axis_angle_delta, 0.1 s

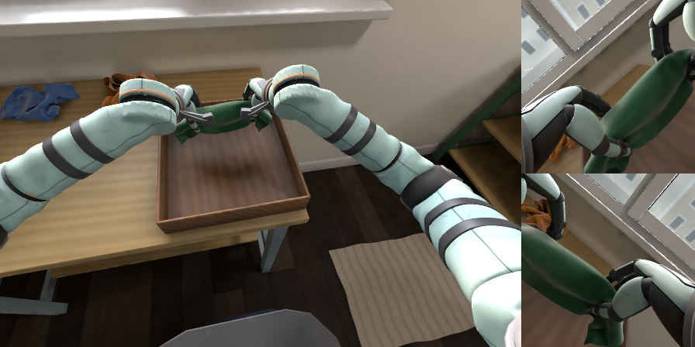R 631 -90 99, 23 19 -95, 97 7 24, 10, tips 13 21 105, 25 48 106, 4 38 102. L 627 39 98, 23 -18 -96, -97 5 -25, 47, tips 13 -2 104, 17 -62 106, 3 -61 106. Base. Camera 203 -16 488, 52 -14 -84, -18 -98 5

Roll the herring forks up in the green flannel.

right position: 1.5 0.1 -1.0; rotation: 0.02 -0.93 0.37 2.7; gripper: 0.0; thumb: 0.1 2.5 -0.8; index: -0.8 -1.7 -0.7; middle: 0.0 -0.1 0.0
left position: 1.6 -0.2 -0.9; rotation: -0.18 -0.98 0.00 2.4; gripper: 3.2; thumb: 0.2 -3.2 -0.5; index: 0.0 1.7 -0.4; middle: 0.1 1.0 -0.3
base: 0.0 0.0 0.0
